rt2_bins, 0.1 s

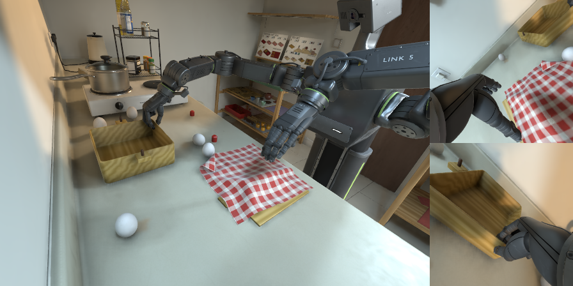R 643 -331 59, 1 0 -100, 100 -3 1, 0, tips 13 34 104, 21 46 105, 5 47 105, -8 34 48, -18 35 44. L 467 80 145, 0 0 -100, -100 0 0, 81, tips 13 10 103, 18 -89 104, 3 -90 105, -11 -90 102, -24 -88 86. Base. Camera 845 335 403, -50 -70 -52, -84 55 7

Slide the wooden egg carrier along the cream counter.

0 122 122 128 128 128 128 255 128 128 128 128 127 128 128 128 128 127 129 127 128 129 127 128 128 128 128 128 128 0 128 128 128 128 128 128 128 128 128 128 128 128 128 128 128 128 128 128
